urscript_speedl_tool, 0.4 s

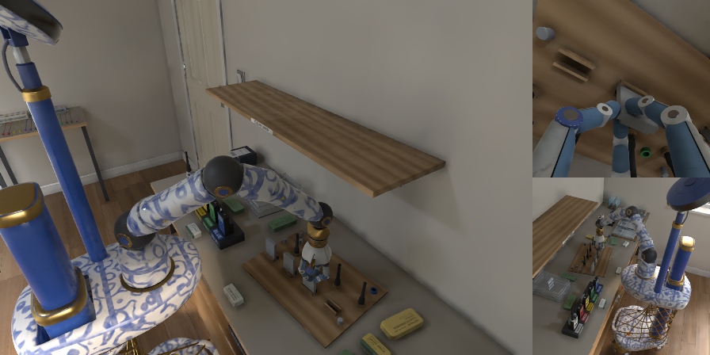R 140 828 750, 0 100 0, -63 0 77, 9, tips 0 -10 145, 13 6 146, -12 6 146. Base. Camera 915, -1 51 86, 100 2 0

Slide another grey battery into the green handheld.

speedl(in_tool([0.000, 0.004, -0.087, 0.00, -0.02, 0.02]), a=5)
rq_move(236)
set_thumb([0.000, -0.002, 0.002])
set_index([-0.002, 0.002, 0.003])
set_middle([0.000, 0.000, 0.000])
set_base([0.000, 0.000, 0.000])
